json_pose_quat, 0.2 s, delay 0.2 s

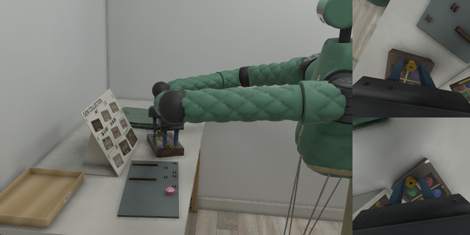R 773 -435 56, 1 1 -100, -100 6 -1, 40. L 696 -259 58, 1 0 -100, 90 44 1, 40. Base. Camera 477 1511 758, 10 -95 -30, -99 -12 3
{"right": {"position": [0.773, -0.435, 0.056], "rotation": [0.006, -0.685, 0.728, 0.001], "gripper": 0.040}, "left": {"position": [0.696, -0.259, 0.058], "rotation": [0.005, 0.527, 0.850, 0.000], "gripper": 0.040}, "base": [0.000, 0.000, 0.000]}

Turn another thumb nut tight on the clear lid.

{"right": {"position": [0.773, -0.436, 0.088], "rotation": [0.008, -0.685, 0.729, -0.008], "gripper": 0.060}, "left": {"position": [0.695, -0.259, 0.090], "rotation": [0.010, 0.527, 0.850, -0.002], "gripper": 0.060}}
